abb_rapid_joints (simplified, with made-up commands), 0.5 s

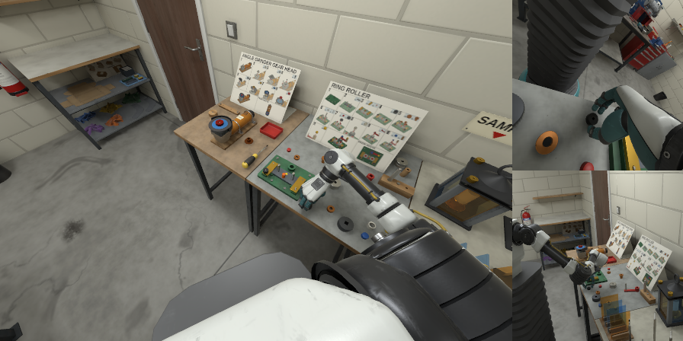R joints -4 47 98 84 -94 -93, 302 -369 25, 0 0 -100, -18 98 0, 30, tips 15 25 125, 24 69 125, 7 70 126, -10 40 66, -21 39 60. Torso joints 456. Base. Head -22 52. Camera 59 -34 701, 57 -23 -79, -38 -93 0
MoveAbsJ [-3.7,47.1,97.5,83.8,-93.9,-92.9], v10, fine, tool0;
g_MoveTo 29.8;
Set_thumb [15.0,24.6,124.7];
Set_index [24.1,68.8,125.4];
Set_middle [6.6,70.1,125.6];
Set_ring [-10.0,40.1,66.0];
Set_little [-21.3,38.8,59.7];
Set_torso [455.9];
Set_base [0.0,0.0,0.0];
Set_head [-22.1,52.0];

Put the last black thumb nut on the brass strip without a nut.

MoveAbsJ [-3.2,45.5,96.3,82.0,-94.3,-93.9], v20, fine, tool0;
g_MoveTo 5.3;
Set_thumb [15.0,28.6,123.8];
Set_index [23.2,63.9,125.6];
Set_middle [6.5,59.2,125.6];
Set_ring [-10.0,40.1,66.2];
Set_little [-21.1,38.8,59.7];
